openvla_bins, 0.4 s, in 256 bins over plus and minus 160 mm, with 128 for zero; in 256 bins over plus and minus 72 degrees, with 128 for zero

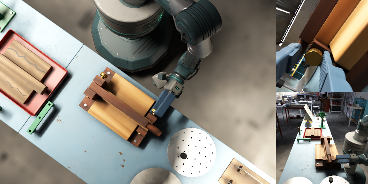R 68 82 1249, -57 82 -8, -24 -8 97, 41. Base. Camera 1314, 0 -9 -100

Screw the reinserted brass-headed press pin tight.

129 129 128 122 136 127 53 128 128 128
